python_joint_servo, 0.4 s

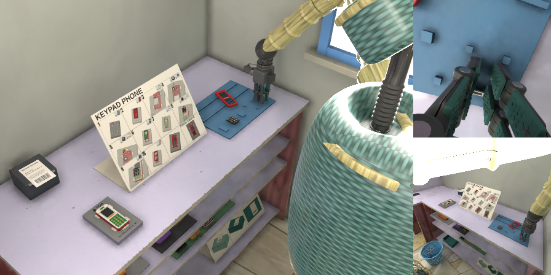R joints 124 51 1 85 -49 -37 0, 677 -706 33, 1 0 -100, -7 -100 0, 15. Torso joints 742. Camera -106 826 1264, 43 -62 -65, -82 -58 1
arm.servo_j([2.158, 0.888, 0.020, 1.480, -0.849, -0.652, 0.005])
arm.gripper.move(0.015)
torso.move(0.742)

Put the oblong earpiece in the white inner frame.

arm.servo_j([2.200, 0.882, 0.001, 1.503, -0.853, -0.666, 0.016])
arm.gripper.move(0.012)
